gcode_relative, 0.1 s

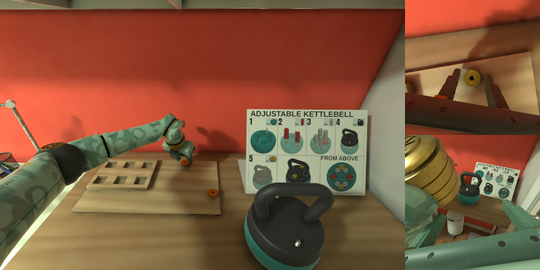R 107 -346 282, 80 57 -19, 59 -72 35, 110. L 683 313 40, 37 0 -93, -3 -100 -1, 46. Base. Head 22 31. Camera 190 34 501, 79 32 -52, 37 -93 0

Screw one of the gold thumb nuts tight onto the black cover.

T2 G91 G1 X0.3 Y0.1 Z-4.2
